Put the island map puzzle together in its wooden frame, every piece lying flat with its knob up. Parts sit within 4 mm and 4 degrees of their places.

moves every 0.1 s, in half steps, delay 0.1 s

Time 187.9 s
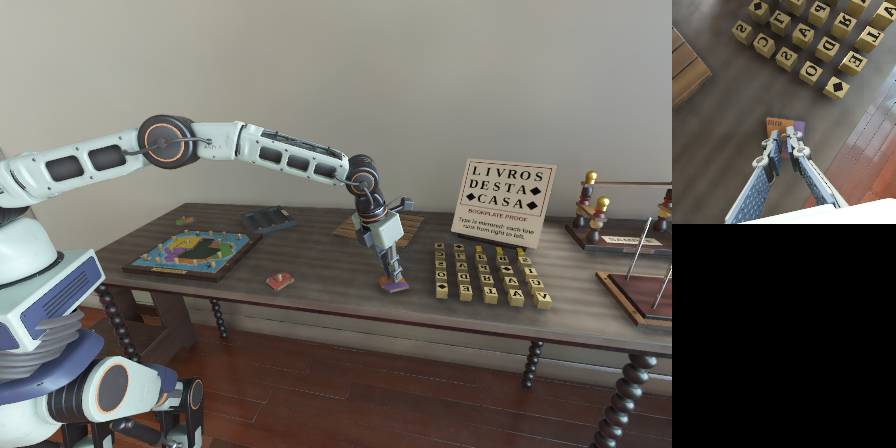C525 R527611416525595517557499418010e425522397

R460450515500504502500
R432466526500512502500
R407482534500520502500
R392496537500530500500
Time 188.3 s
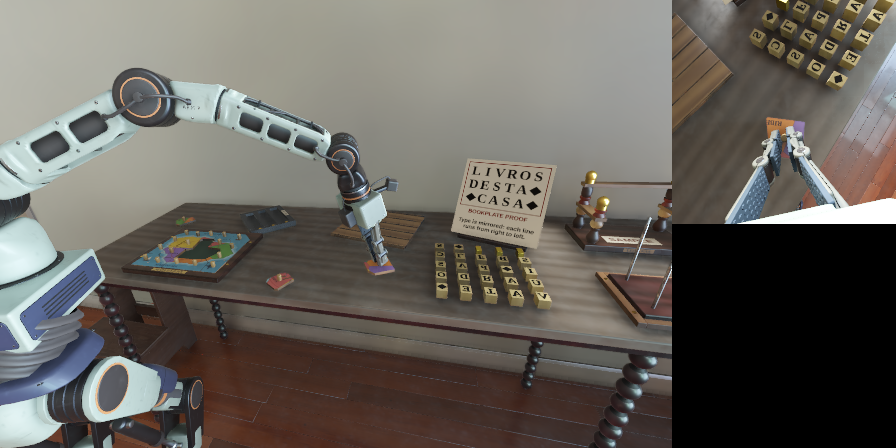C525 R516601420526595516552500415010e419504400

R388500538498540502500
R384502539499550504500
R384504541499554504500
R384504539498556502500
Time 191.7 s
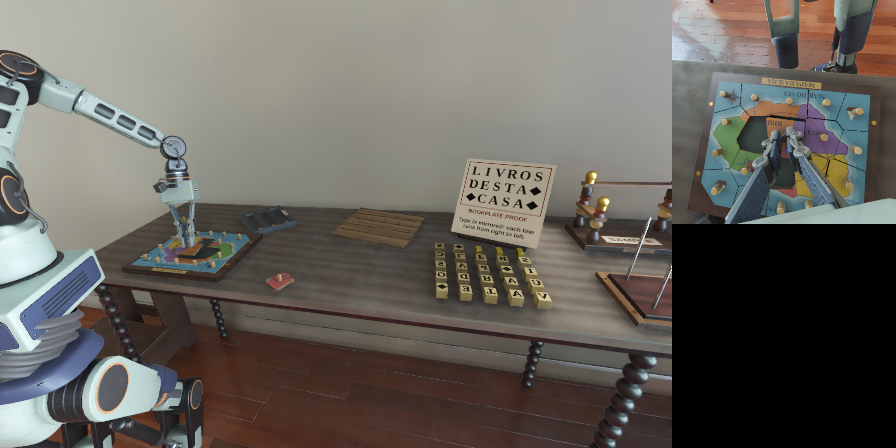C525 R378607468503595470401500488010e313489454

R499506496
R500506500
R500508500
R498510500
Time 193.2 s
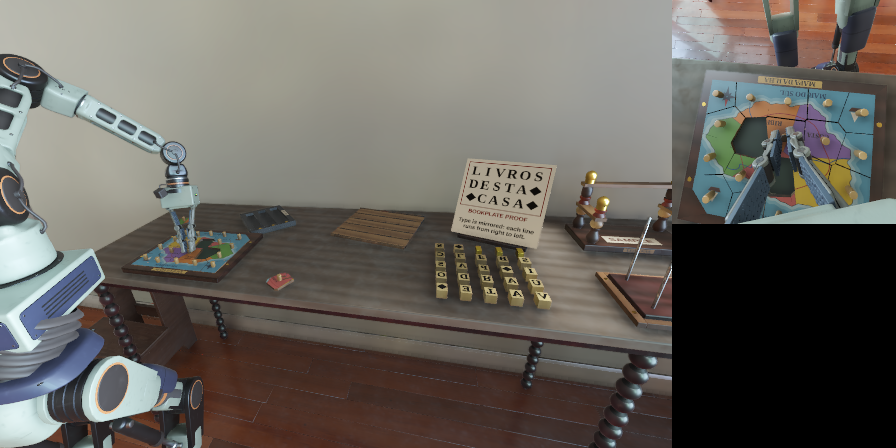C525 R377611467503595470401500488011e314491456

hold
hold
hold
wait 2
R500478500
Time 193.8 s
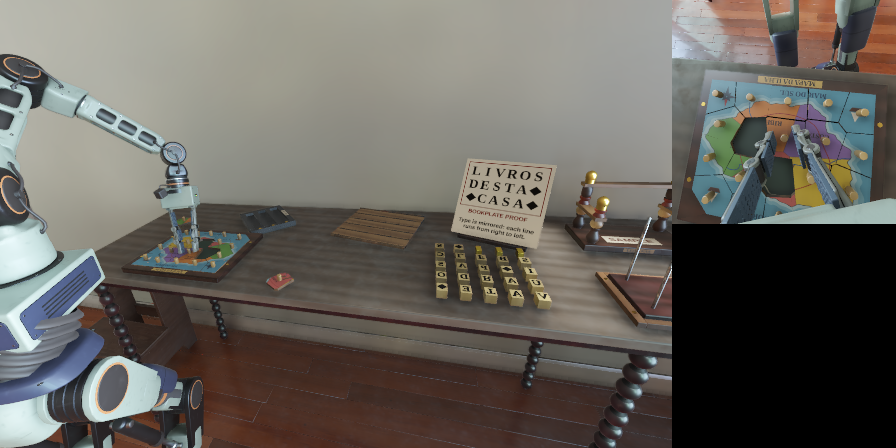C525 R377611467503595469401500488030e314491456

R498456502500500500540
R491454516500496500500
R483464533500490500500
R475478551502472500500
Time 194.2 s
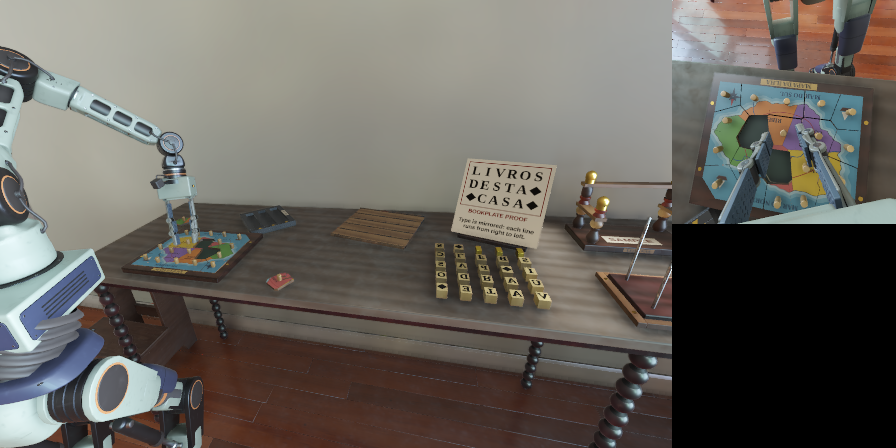C525 R376603470504595470401500486048e312487452

R471492560504454501500
R472498558507444503500
R475498551507440503500
R479500542505440503500
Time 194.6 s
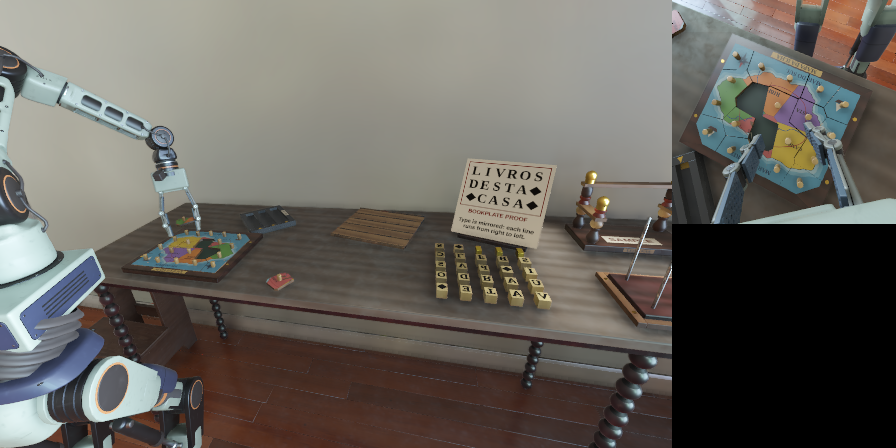C525 R370601482513596476412500453070e308485449

R479500542505440505500
R481500541505440505500
R481500541505440505500
R479500542503440505500
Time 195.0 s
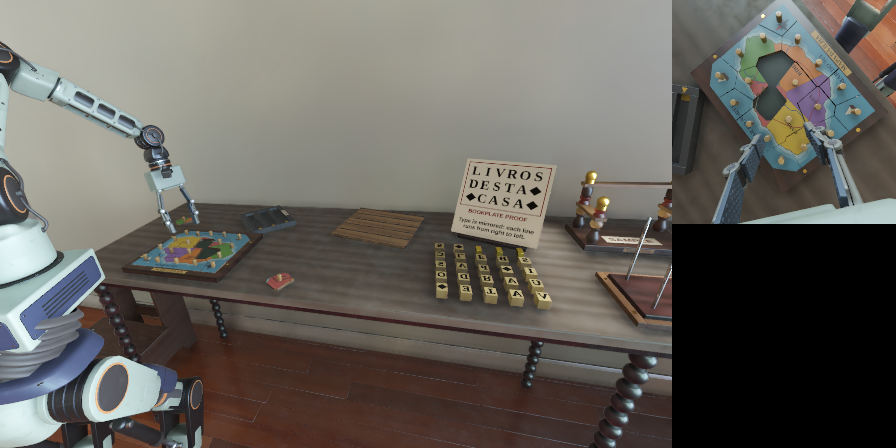C525 R365601492518598488447500415070e309480445

R479500544503440505500
R479500542503440505500
R478500540501442506500
R479498542501442506500
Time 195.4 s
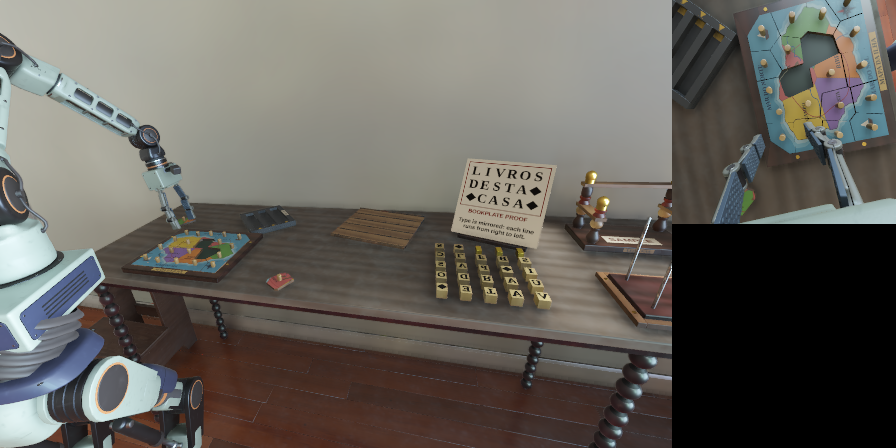C525 R361601500518598497485500401070e312478444

R479500542500440508500
R481500541500440508500
R481500541499440506500e525502509
R478500540499440504500
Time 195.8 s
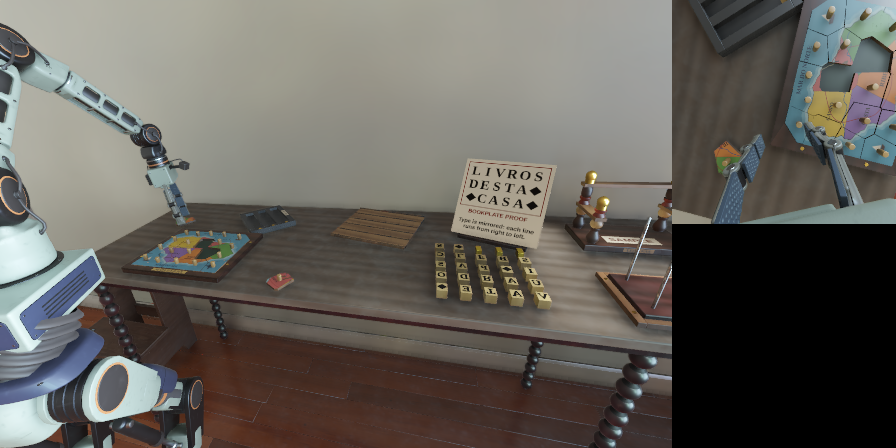C525 R357601509512599503529500404070e319476445

R476500540497440505500
R479500542495440505500
R481500541497440505500
R478500540497440505500
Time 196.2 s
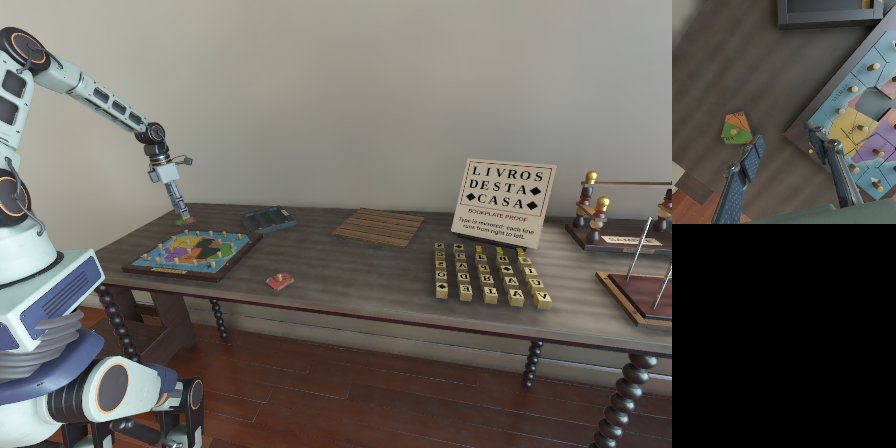C525 R352601519507600504569499428070e324478448

R478500540495442505500
R479500542495440503500
R479502544495440503500
R473500551495444503500
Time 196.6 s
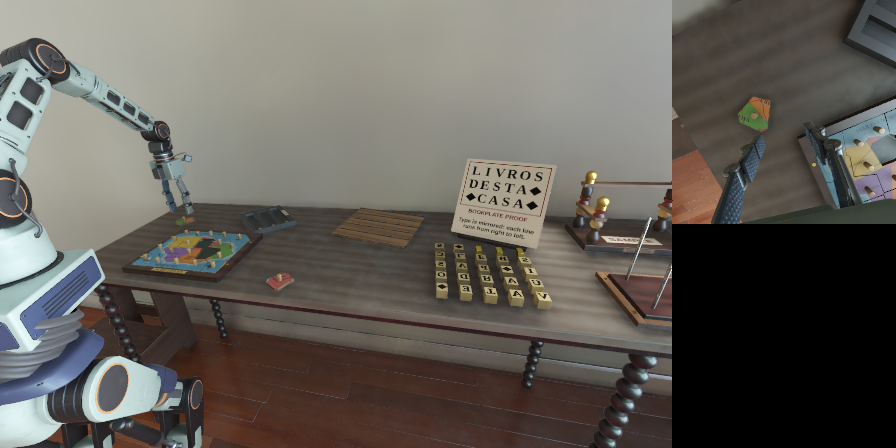C525 R347601528502600502594499466070e330483453

R470500558496450501500
R471500554498464500500
R477500544500482500500
R487502525
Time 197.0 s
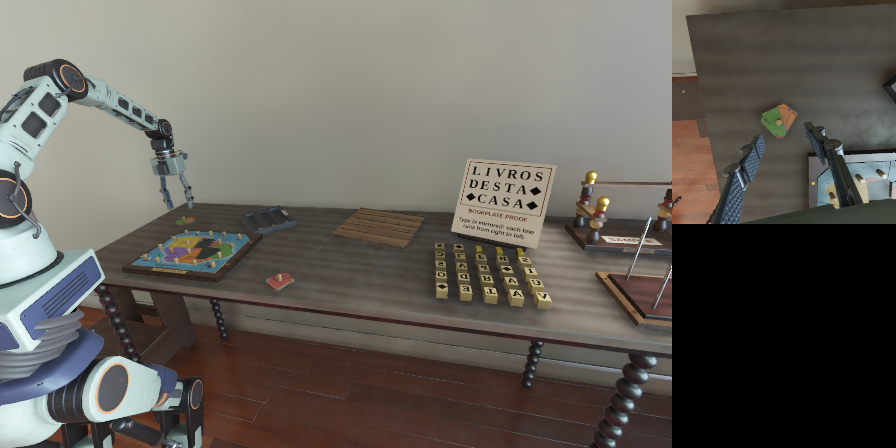C525 R341601539501600499600499497070e332492460

hold
R500500500
hold
R500500500500500500500
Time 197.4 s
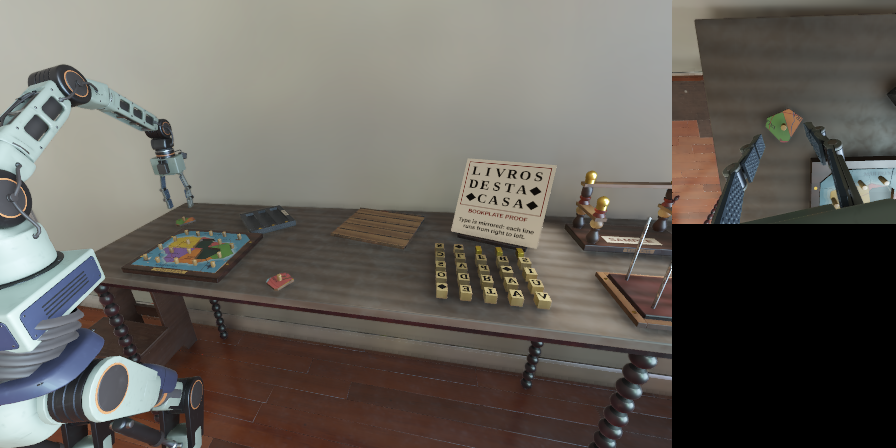C525 R340601541501600500600499498070e332495462

hold
R500502500500500500460
R500520500
R500538500
R500546500
R500544498
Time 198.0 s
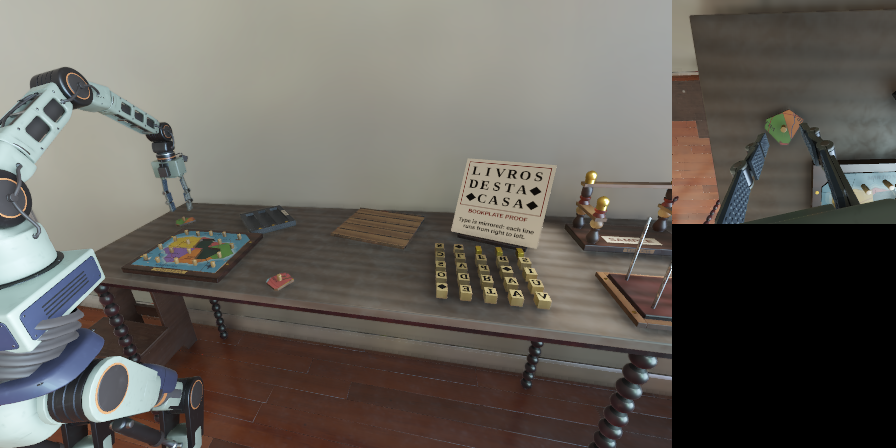C525 R340605541501600499600499499050e332497463

R500536500
R500526500
R500516500
R500508500500500500477
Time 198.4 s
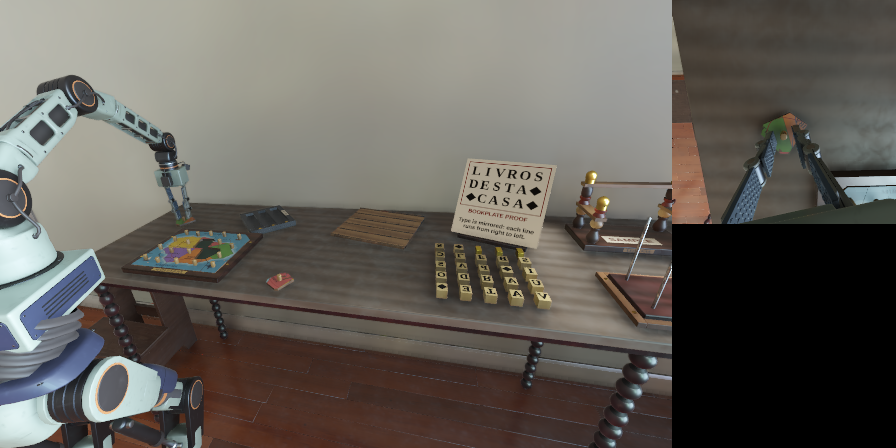C525 R340613541501600499600499499030e332501465

hold
hold
hold
hold
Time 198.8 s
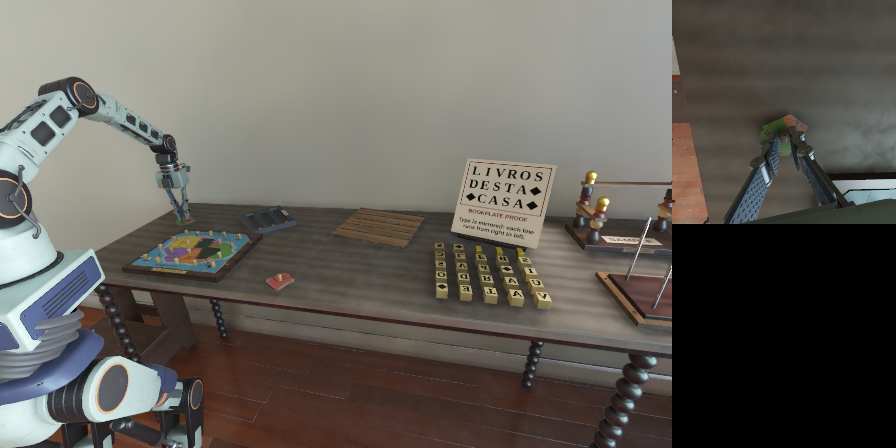C525 R340614541501600499600499499011e332502465

hold
R500496500
R500474500
R501450496
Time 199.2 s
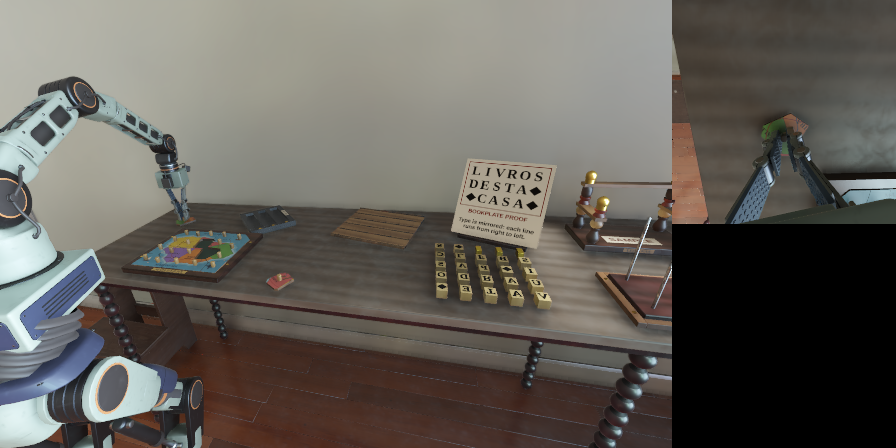C525 R340614541501600499600499499011e332502465

R512440481500504500500
R525448466500514500500
R537468448498530500500
R543486437498546500500
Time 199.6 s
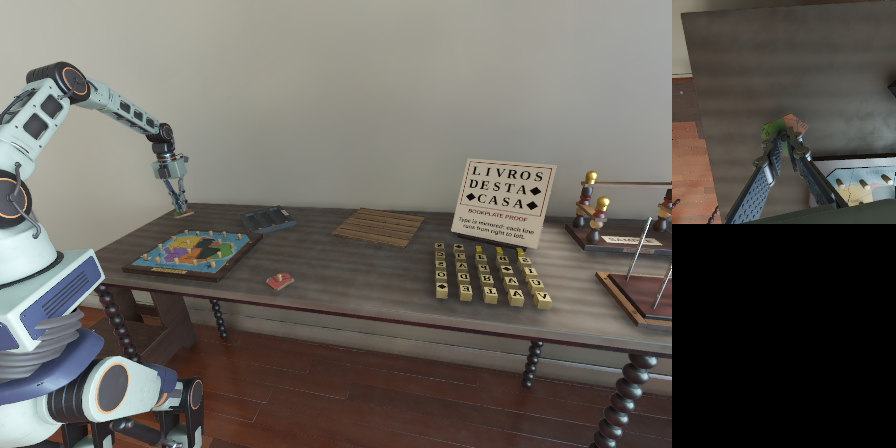C525 R343603537501600500600499494011e332492460

R543496437498554500500
R540498442500558500500
R537500446500560500500
R535500449498560500500
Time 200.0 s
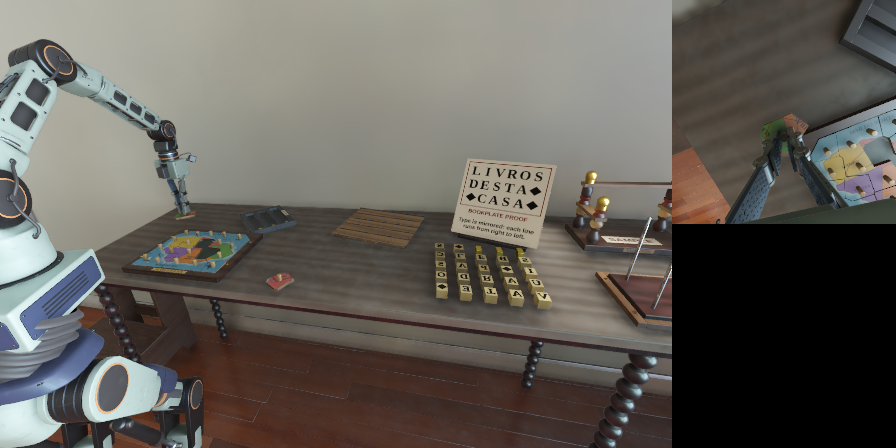C525 R352601524500600500590500457011e333483453

R537500448498558500500
R537500446498558500500
R537500446500560500500e490482482
R537500446500560498500
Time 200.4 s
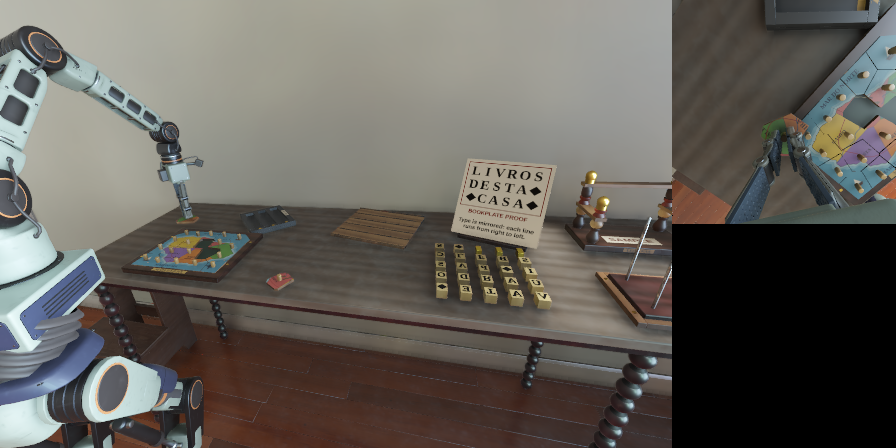C525 R360601512500600499562500422011e333477449

R535500447498558498500
R537500448498558500500
R537500448498558500500
R537500446498558500500
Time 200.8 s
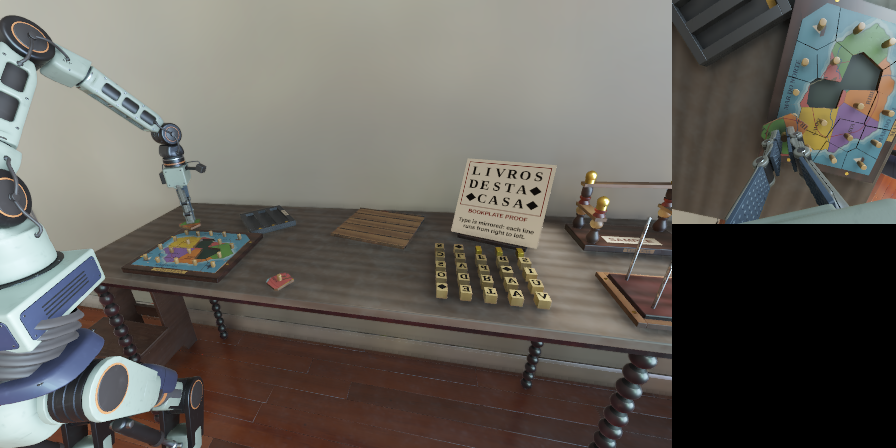C525 R368601501500600500521500402011e332474445

R537500446500558500500
R539500446500558498500
R537500446498558498500
R537500446498560500500
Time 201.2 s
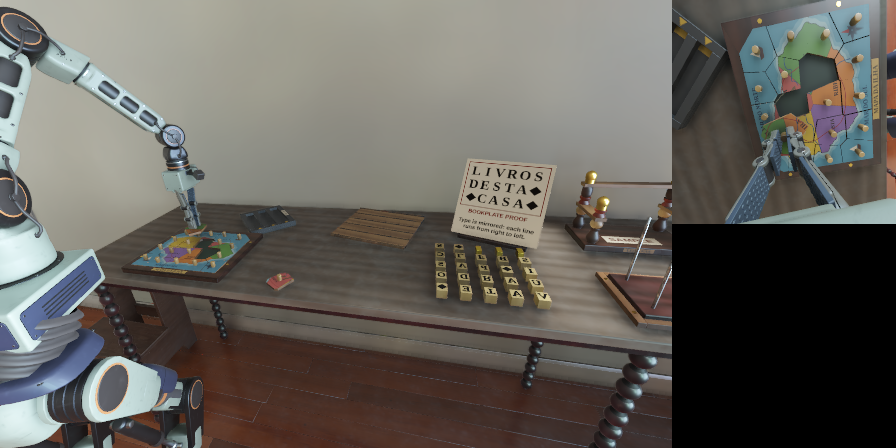C525 R376601489500600500477500403011e333471442

R542500441500560500500
R546502434500556498500
R548506430500542498500
R543512437498526500500
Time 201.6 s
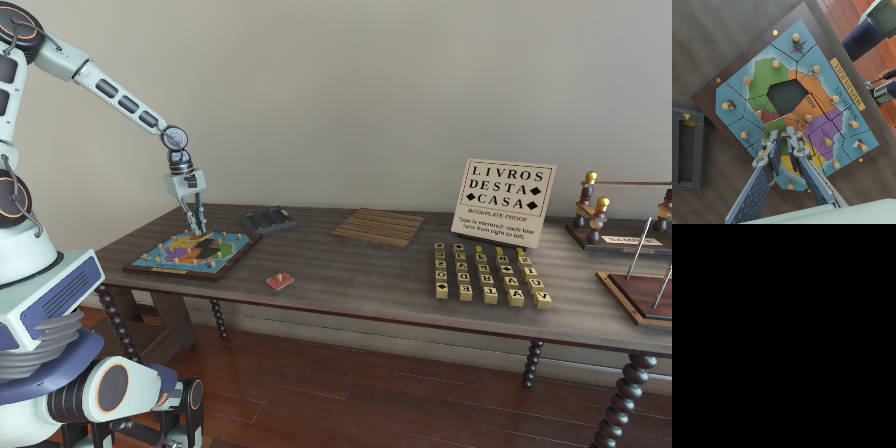C525 R384601476500600500437499422011e334469440

R529522458498512500500
R515530478
R506524490
R503514495
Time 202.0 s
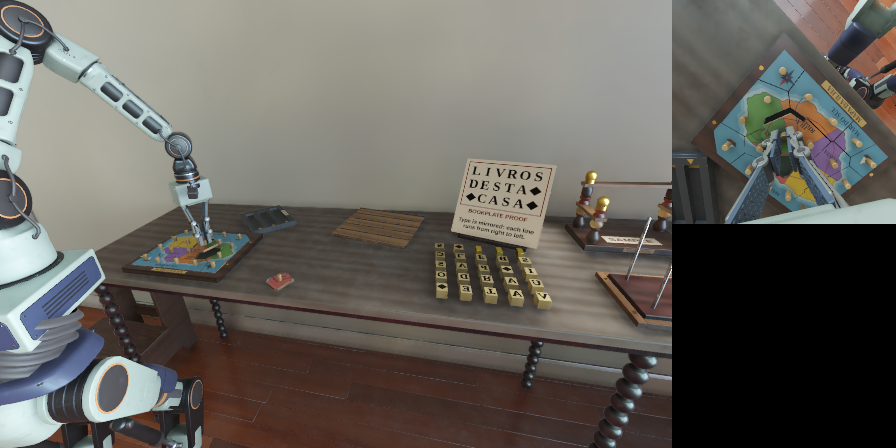C525 R391606466499600499428499430011e340470441

hold
R498502502
hold
R500500500
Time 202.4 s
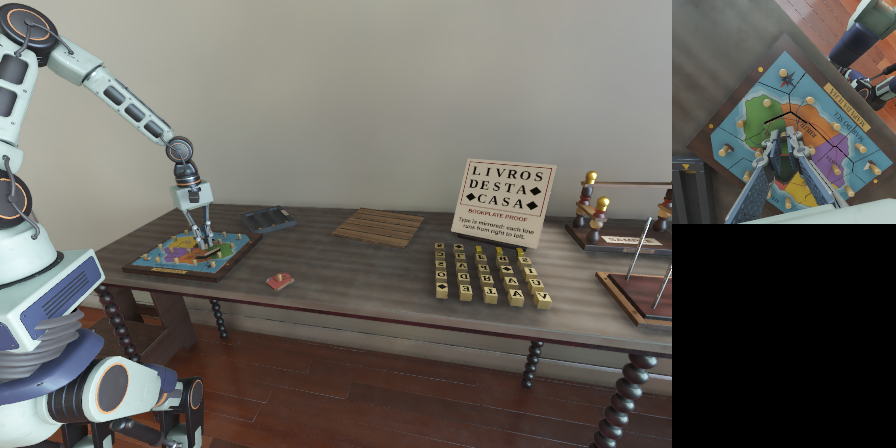C525 R391608466500600499429499430011e341471442

hold
hold
R500502500500502500500
R500506500
R500510500500502500500
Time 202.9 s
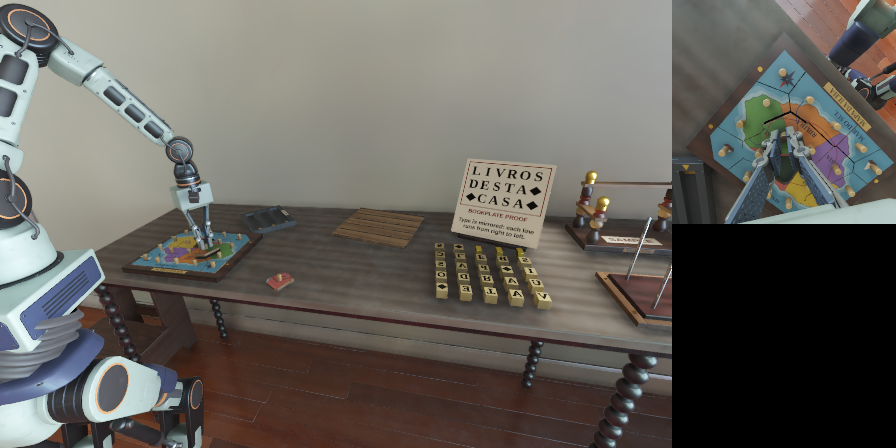C525 R391608466500600499428499431011e341471442

R500512498
R500512498
R500510500
R500508502
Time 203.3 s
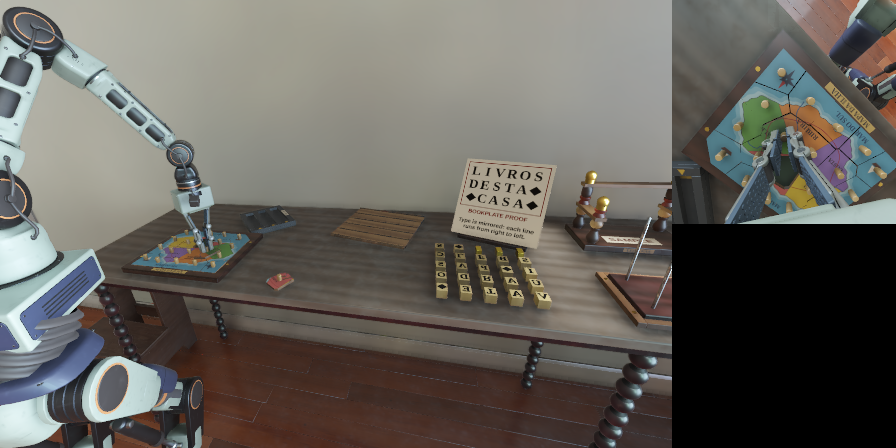C525 R391611465500600499428499431011e341472443

R500506502
R500506500
hold
hold
R500500500
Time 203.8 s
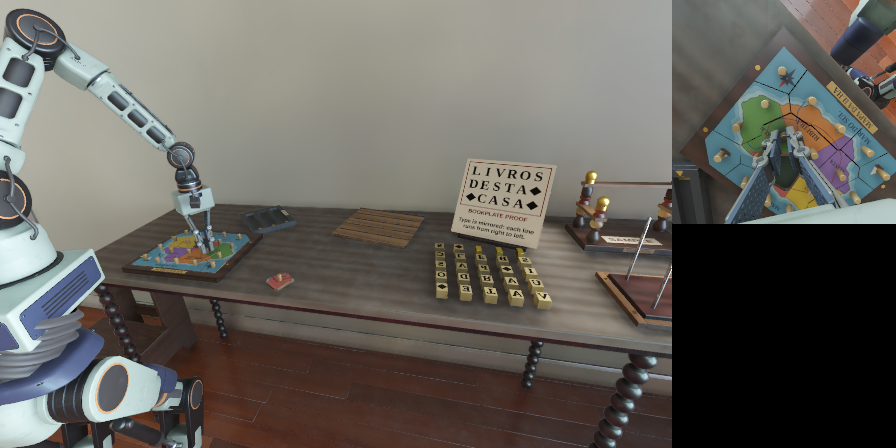C525 R391611466500600499428499431011e342473444

hold
hold
hold
R500500500500500500519
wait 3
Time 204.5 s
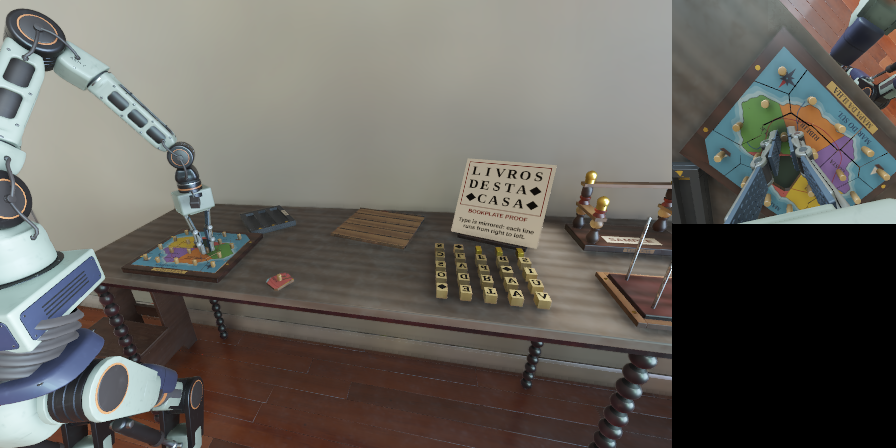C525 R391611466500600499428499431020e342473444

hold
hold
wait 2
R500480500
R503462497500500500540
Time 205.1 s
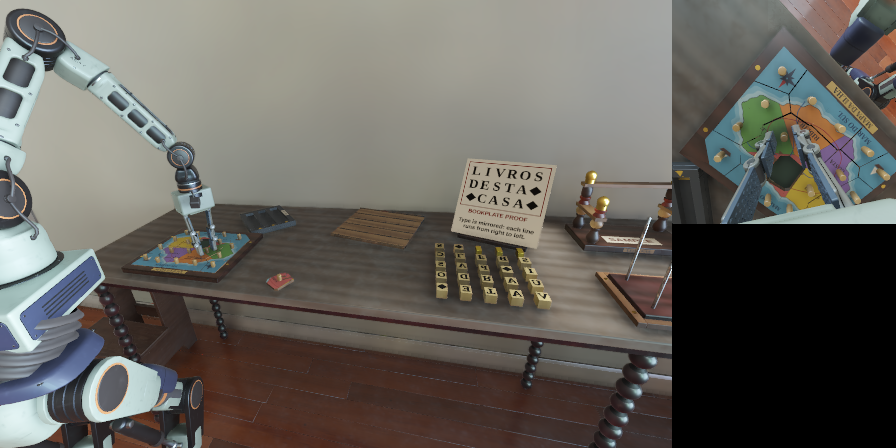C525 R391611466500600499428499431030e342473444

R512458491500498500500
R525466484500494500500
R545476473500480500500
R563486461500464500500
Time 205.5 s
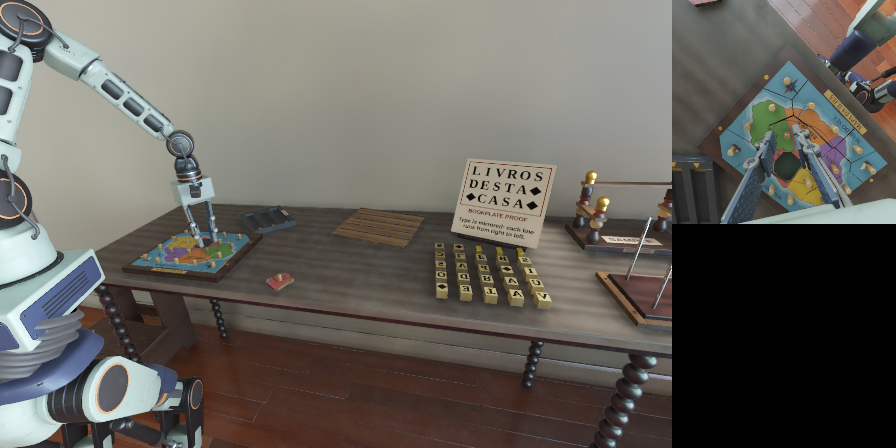C525 R395603463500600499430499428030e341469439

R565496461500452500500
R559500464500446500500
R554500467500444500500
R552500468500444500500
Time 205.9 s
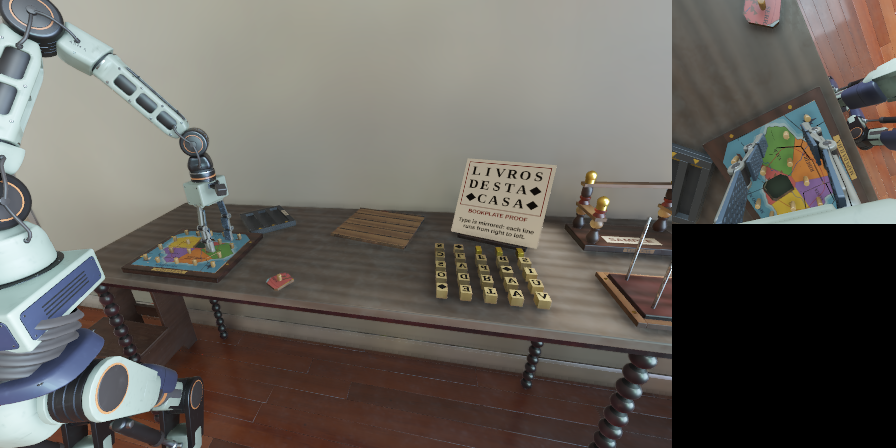C525 R409602455499600500461499408068e352467435

R552500468500442498500
R552500468500442498500
R552500468500444500500
R552500468500444500500
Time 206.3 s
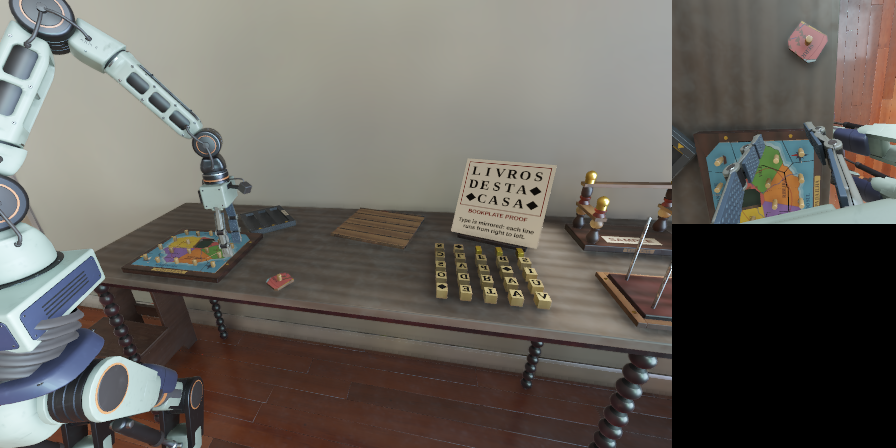C525 R420602448500600500503500400070e362467431

R552500468500444500500
R554500467500442500500
R554500467500442500500
R552500468500444500500
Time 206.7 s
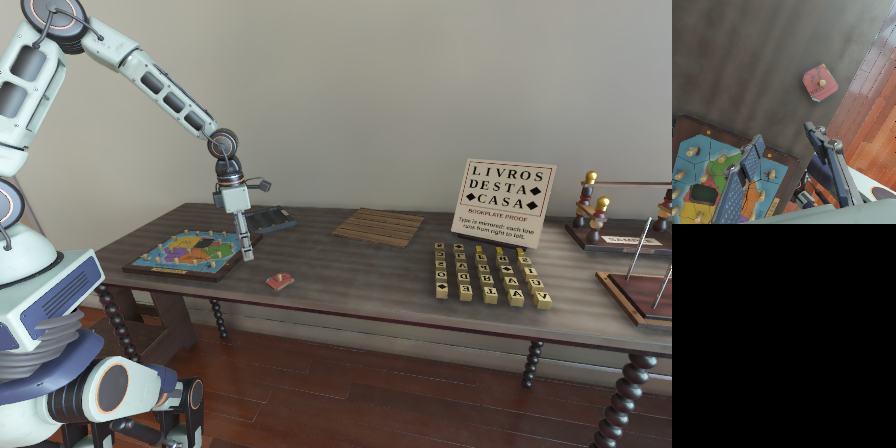C525 R432602441499600500545500410070e372468426

R554500467500444500500
R554500467500444500500
R557500464500450498500
R559500462500458498500
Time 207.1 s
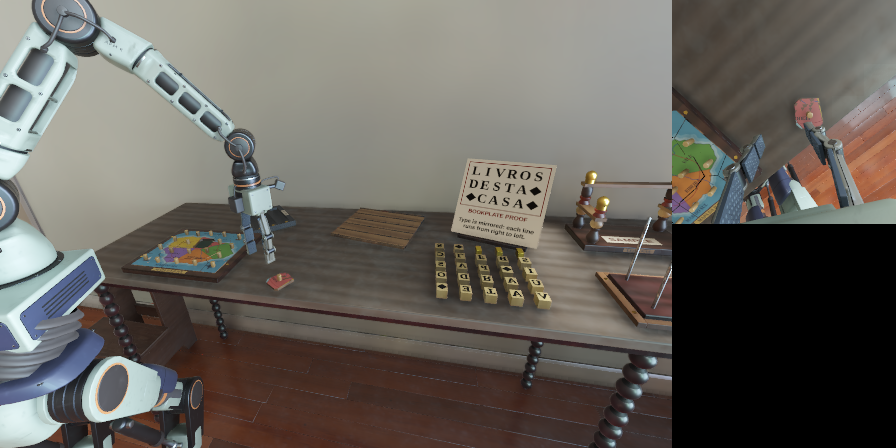C525 R443602433499600499578501437070e382470421

R552500468500474500500
R540500477500488500500
R523500484
hold
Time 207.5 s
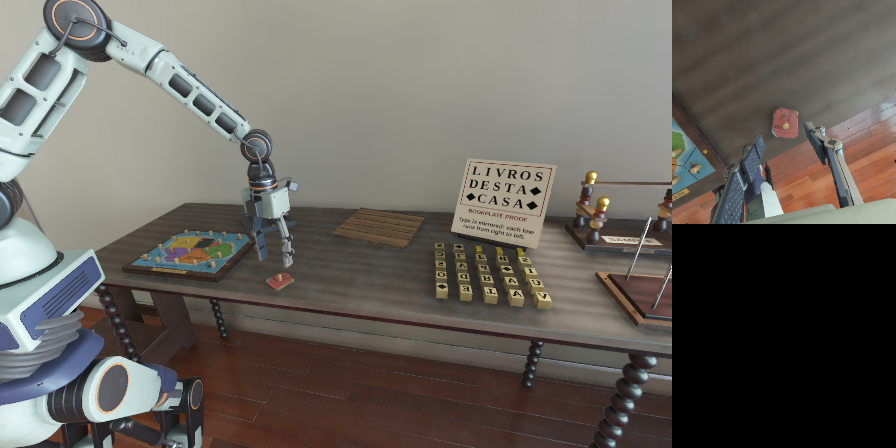C525 R453602427498600499587501451070e389474416

R500500500
hold
hold
hold
R500530500502500500460
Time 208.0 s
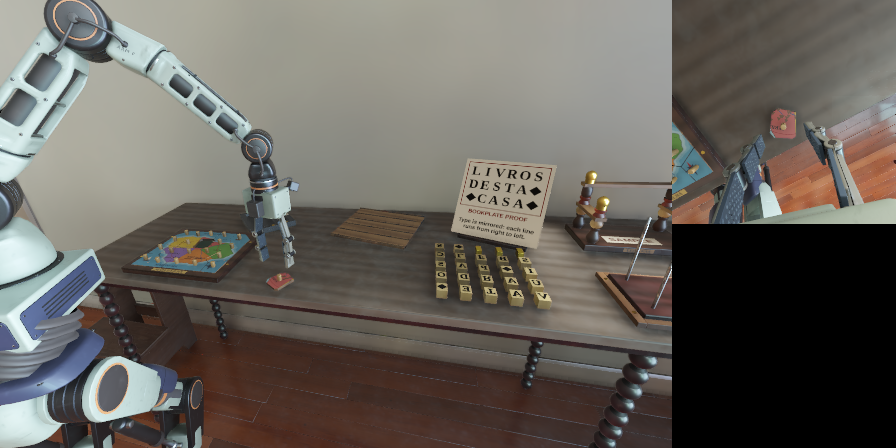C525 R454602427499600499587501451070e390474416

R500558502
R498562502500500500500
R498544502
R500526500
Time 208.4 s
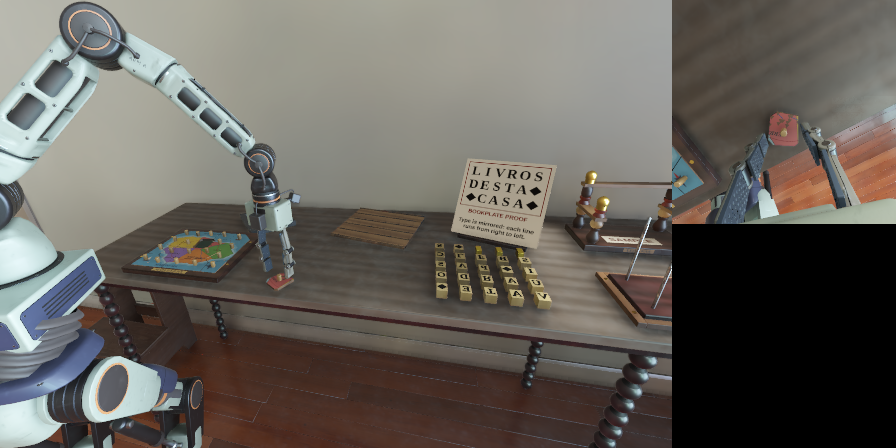C525 R454611427499600500587501451052e394478418

R502512500500500500468
R500502500
hold
hold
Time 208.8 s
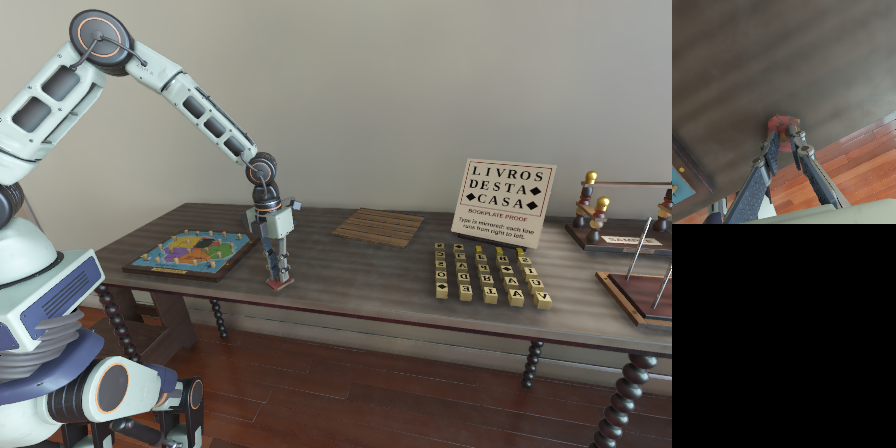C525 R454615427499600500587501451012e396480418

hold
hold
R500494500
R500472500
